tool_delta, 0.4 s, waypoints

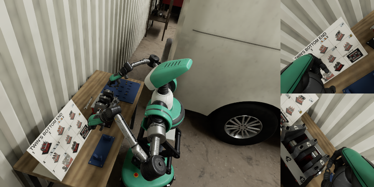R -94 896 1127, 0 100 1, -99 0 -13, 3, tips 18 35 106, 18 61 107, 7 46 63, -10 42 56, -22 42 51. L -141 830 645, 0 100 -1, 97 -1 -24, 22, tips 15 -21 124, 15 -73 125, 6 -43 74, -10 -40 66, -21 -39 60. Base. Camera 1112, 9 63 77, 99 -14 0

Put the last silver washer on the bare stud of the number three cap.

R519510517499500501497t500503498i500497499m500499501r500500500l501499500 L501500499500500500500t500500500i500500500m500500499r500500500l500500500 B500500500
